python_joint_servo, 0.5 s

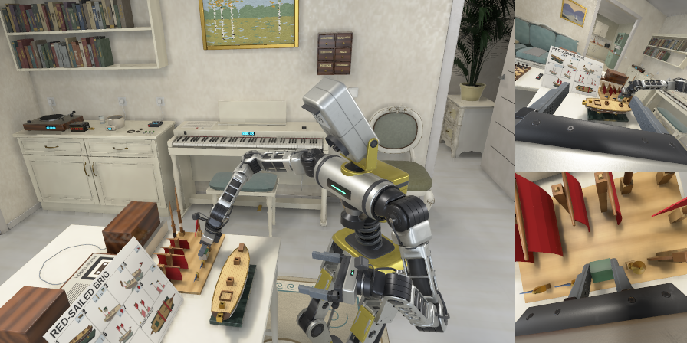R joints 68 63 -94 97 -131 64 85, 484 -391 815, 34 -26 -90, -60 -80 1, 35. L joints -3 24 33 136 -84 73 -26, 375 218 1102, 62 -78 -7, -77 -62 13, 110. Torso joints 420. Base. Camera 808 814 1725, -40 -81 -42, -89 46 -4
right.servo_j([1.187, 1.107, -1.640, 1.697, -2.283, 1.111, 1.483])
right.gripper.move(0.035)
left.servo_j([-0.050, 0.412, 0.569, 2.366, -1.461, 1.280, -0.456])
left.gripper.move(0.110)
torso.move(0.420)
base.move(0.000, 0.000, 0.000)

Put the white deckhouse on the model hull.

right.servo_j([1.298, 1.024, -1.558, 1.840, -2.216, 1.381, 1.558])
right.gripper.move(0.000)
